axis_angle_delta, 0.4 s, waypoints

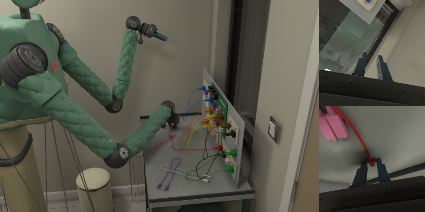R 744 268 17, 22 50 -84, -91 41 0, 23. L 715 420 530, 88 2 -47, -20 92 -34, 24. Base. Camera 501 -1434 983, 8 90 -44, 99 -10 -2

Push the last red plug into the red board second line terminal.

right position: 0.0 0.1 0.0; gripper: 0.0
left position: 0.0 0.0 0.0
base: 0.0 0.0 0.0
